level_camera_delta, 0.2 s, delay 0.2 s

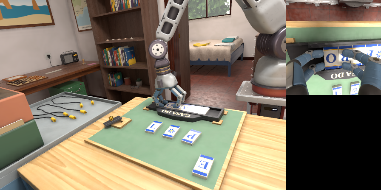R 81 344 716, 12 99 -8, 81 -14 -57, 42, tips 18 -30 130, 18 28 130, -18 28 130, -18 -29 131. Base. Camera 369, -4 36 93, 99 12 0

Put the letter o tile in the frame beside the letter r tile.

R501498499500500500499t500500500i500500500m500500500r500500500 B500500500
